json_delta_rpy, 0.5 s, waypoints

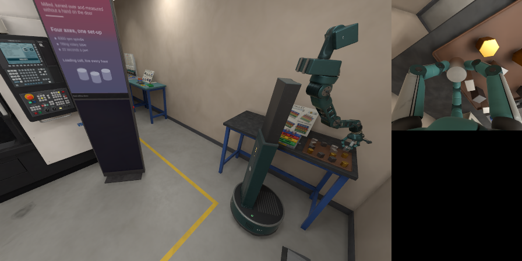R 619 199 66, 1 0 -100, -100 1 -1, 34, tips 0 -25 152, 22 13 152, -22 13 152. Base. Camera -509 -1096 775, -17 85 -50, 97 22 4

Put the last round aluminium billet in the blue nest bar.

{"arm": {"position": {"x": -84.4, "y": 46.5, "z": 45.9}, "rotation": {"roll": 0.0, "pitch": 0.4, "yaw": 6.6}, "grip": 0.13, "thumb": {"thumb_x": 0.0, "thumb_y": 15.5, "thumb_z": -6.5}, "index": {"index_x": -19.7, "index_y": -11.2, "index_z": -10.0}, "middle": {"middle_x": 19.9, "middle_y": -11.4, "middle_z": -10.1}}, "base": {"forward": 0.2, "left": 0.0, "turn_left": 0.0}}
